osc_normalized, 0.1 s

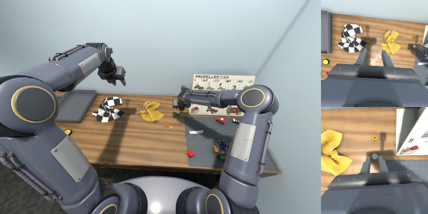R 619 -103 92, 42 2 -91, 6 -100 0, 24. L 569 254 331, 41 0 -91, 0 -100 0, 43. Base. Camera 52 4 728, 66 3 -75, 5 -100 0

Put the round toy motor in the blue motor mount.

[0.006, 0.001, -0.024, 0.000, 0.000, 0.000, 0.57, 0.000, 0.000, 0.000, 0.000, 0.000, 0.000, 0.21, 0.000, 0.000, 0.000]
